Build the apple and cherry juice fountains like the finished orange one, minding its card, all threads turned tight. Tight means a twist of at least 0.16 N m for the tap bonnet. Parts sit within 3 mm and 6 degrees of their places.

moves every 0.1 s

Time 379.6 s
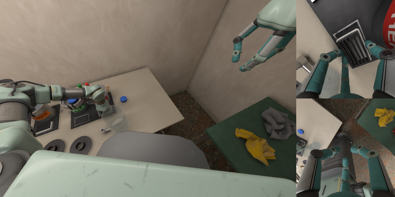C554 R572542315500600500550500413032t500476647i520512646m479512646e625510277 L421668340491600496458500591039t500561647i509494647m492493646e382569303

Lt500510498
Lt500510498i503498500
Lt500507499i503498500m497499500
Lt500502501i503499500m496499500
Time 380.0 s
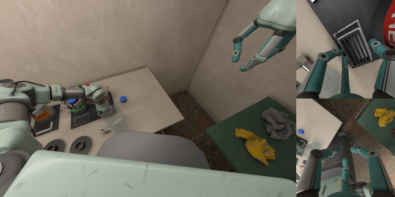C554 R572542315500600500550500413032t500476647i520512646m479512646e625510277 L421668339491600496458500591052t500572646i513491647m489492646e382569303

Lt500498501m496499500
Lt500496501
Lm498500500
Lt500498500
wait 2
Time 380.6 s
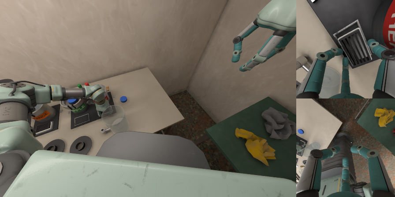C554 R572542315500600500550500413032t500476647i520512646m479512646e625510277 L421668339491600496458500591052t500568647i514491647m485491646e382569303

L500491499
L500484498500500499500
L501479491502500496500
L503478482503500493500
